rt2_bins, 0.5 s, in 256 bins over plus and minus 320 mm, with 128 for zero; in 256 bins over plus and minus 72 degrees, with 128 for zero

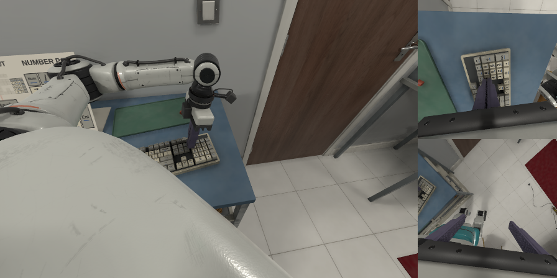R 314 -200 1265, 0 0 -100, 0 -100 0, 128. L 361 337 901, -20 12 -97, -51 -86 0, 2. Base. Head 41 49. Camera 129 52 1337, 50 44 -75, 66 -75 0

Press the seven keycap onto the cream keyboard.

0 128 128 128 128 128 128 0 128 128 124 128 128 128 243 128 128 128 128 128
